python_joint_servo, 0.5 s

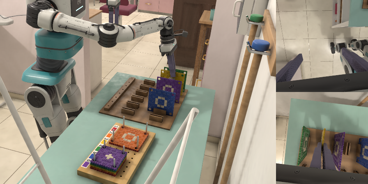R joints 79 3 -73 51 59 -87 55, 645 -51 130, 26 -5 -96, -17 -98 0, 5. L joints 93 98 -75 143 104 -101 47, 241 350 222, 0 0 -100, 0 -100 0, 128. Torso joints 390. Base. Camera 668 -1453 775, -12 87 -48, 98 17 6
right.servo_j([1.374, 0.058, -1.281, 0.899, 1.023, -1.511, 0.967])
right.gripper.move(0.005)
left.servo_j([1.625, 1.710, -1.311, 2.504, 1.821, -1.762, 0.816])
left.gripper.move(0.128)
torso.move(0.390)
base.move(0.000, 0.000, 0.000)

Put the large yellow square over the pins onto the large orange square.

right.servo_j([1.548, 0.054, -1.280, 0.956, 1.056, -1.684, 0.883])
right.gripper.move(0.000)
left.servo_j([1.624, 1.710, -1.311, 2.504, 1.820, -1.761, 0.817])
